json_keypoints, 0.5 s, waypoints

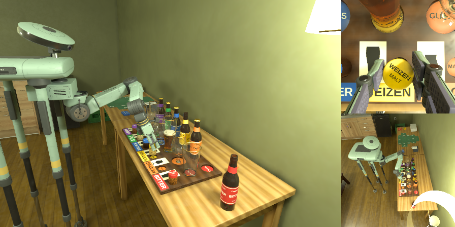R 618 -254 89, 37 6 -93, 15 -99 -1, 40. Base. Camera 408 -1194 602, 29 90 -33, 95 -30 2
{"arm": {"points": [573.8, -261.1, 200.3, 614.1, -224.0, 89.4, 622.8, -283.2, 88.9]}, "base": [0.0, 0.0, 0.000]}

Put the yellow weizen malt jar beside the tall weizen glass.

{"arm": {"points": [574.2, -261.7, 191.4, 615.3, -230.9, 80.3, 622.4, -278.7, 80.1]}, "base": [0.0, -0.2, 0.000]}
